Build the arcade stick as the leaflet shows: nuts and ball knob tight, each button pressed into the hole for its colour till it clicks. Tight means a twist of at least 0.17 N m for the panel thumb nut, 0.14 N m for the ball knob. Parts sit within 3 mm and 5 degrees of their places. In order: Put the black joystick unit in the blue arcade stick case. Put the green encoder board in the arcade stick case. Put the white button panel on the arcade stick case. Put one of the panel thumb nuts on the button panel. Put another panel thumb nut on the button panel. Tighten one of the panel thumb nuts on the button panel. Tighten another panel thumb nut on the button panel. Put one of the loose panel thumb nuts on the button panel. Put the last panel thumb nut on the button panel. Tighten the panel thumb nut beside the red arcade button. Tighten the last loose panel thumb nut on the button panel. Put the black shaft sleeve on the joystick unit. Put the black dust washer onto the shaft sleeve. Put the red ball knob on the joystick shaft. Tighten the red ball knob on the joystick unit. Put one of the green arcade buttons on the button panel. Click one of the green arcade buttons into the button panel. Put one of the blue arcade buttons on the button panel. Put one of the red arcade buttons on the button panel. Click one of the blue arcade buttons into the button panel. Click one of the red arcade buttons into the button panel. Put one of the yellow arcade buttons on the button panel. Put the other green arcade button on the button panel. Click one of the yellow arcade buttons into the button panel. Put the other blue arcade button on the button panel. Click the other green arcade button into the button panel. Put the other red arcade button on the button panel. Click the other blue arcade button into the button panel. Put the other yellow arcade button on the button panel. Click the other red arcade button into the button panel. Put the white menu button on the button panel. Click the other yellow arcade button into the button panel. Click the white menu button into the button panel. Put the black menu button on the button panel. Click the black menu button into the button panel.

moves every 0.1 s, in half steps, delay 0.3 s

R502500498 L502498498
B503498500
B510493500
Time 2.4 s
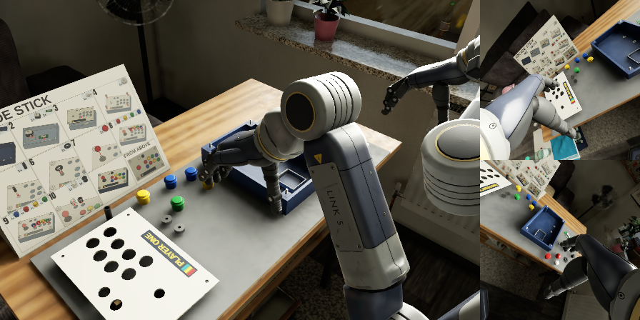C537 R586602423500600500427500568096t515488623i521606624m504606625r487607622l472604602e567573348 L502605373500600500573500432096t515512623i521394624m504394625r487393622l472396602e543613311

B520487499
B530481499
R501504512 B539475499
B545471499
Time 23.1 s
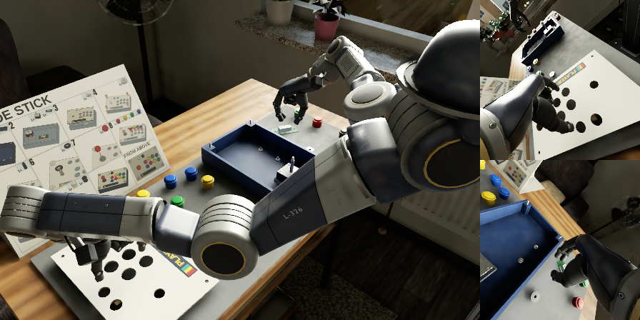C537 R535647494499600500414499552028t515525624i524568626m506568625r490540566l479539559e554592412 L442656378500600500432500427055t515501625i515405626m506457574r490460566l478461560e490607353

R499516542502536500500
R499516542500536500500
R499516542500538500500
R497518543500538500500
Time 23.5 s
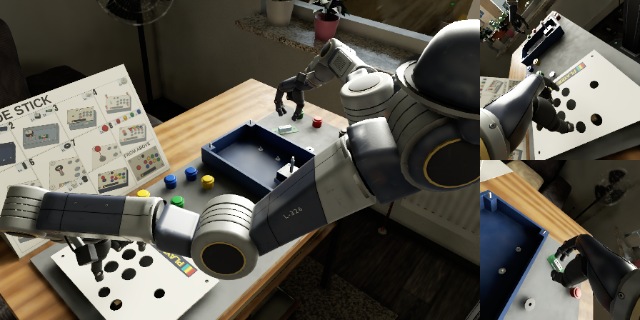C537 R535648502499600500430500571028t515525624i524568626m506568625r490540566l479539559e552589414 L442656378500600500432500427055t515501625i515405626m506457574r490460566l478461560e490607353

R497520541500536500500
R498520534500530500500
R497520527500524500500
R496524517500516498500
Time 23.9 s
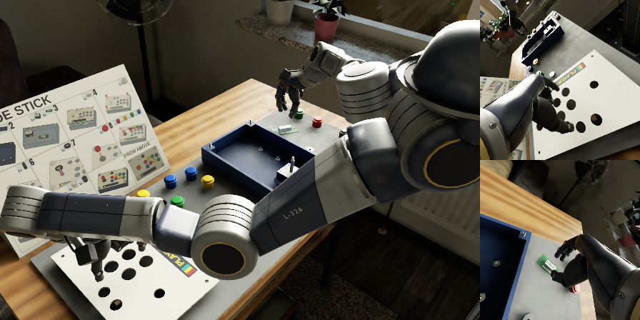C537 R536651511499600500456499590028t515525624i524568626m506568625r490540566l479539559e550585418 L442656378500600500432500427055t515501625i515405626m506457574r490460566l478461560e490607353

R495526509500508498500
R495522505
R494516503498502500500
hold
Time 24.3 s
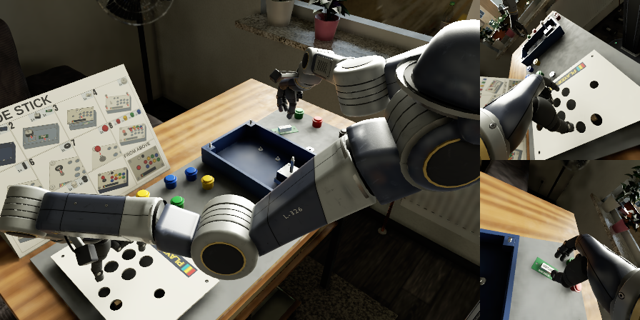C537 R536655515499600501470499595028t515525624i524568626m506568625r490540566l479539559e549584422 L442656378500600500432500427055t515501625i515405626m506457574r490460566l478461560e490607353

R497508504
hold
hold
R495506505
hold
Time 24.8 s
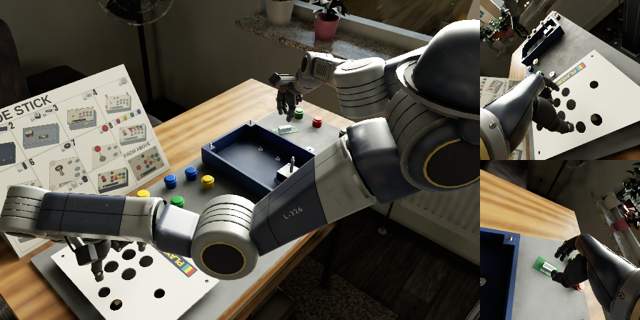C537 R536657515499600500471500596028t515525624i524568626m506568625r490540566l479539559e550585422 L442656378500600500432500427055t515501625i515405626m506457574r490460566l478461560e490607353

R495510505
R495526505e502498468
R497542504500502498500
R497550504
R497548504498502498500
R495536505
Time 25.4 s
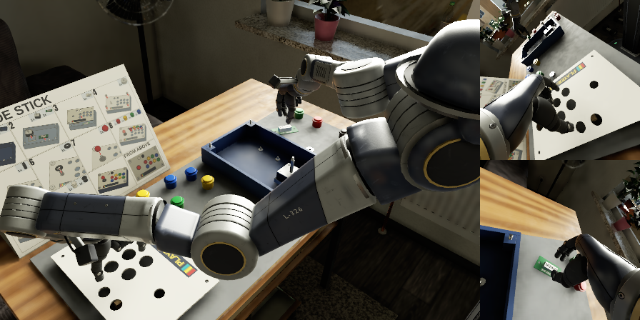C537 R536660515499600500471499596028t515525624i524568626m506568625r490540566l479539559e550585423 L442656378500600500432500427055t515501625i515405626m506457574r490460566l478461560e490607353

R495526505t500503500i500494499m500496500
R495518505t500504500m500495500
Rt500504500i500494500
Rt500503500m500496500
